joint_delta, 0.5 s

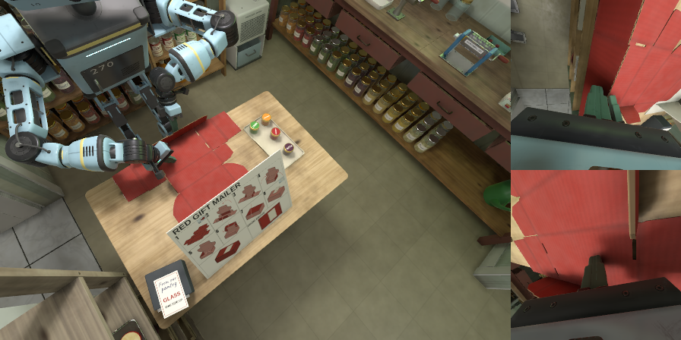R joints 102 29 -82 86 -85 68 -127, 554 -48 16, 0 47 -88, 0 -88 -47, 0. L joints 125 26 -100 117 -106 71 1, 469 32 69, 33 -18 -93, 94 -3 34, 0. Torso joints 414. Base. Camera 1050 -153 950, -24 33 -91, 65 75 10

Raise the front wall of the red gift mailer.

R494496495496500501499501 L499527509549549507453500 B500500500
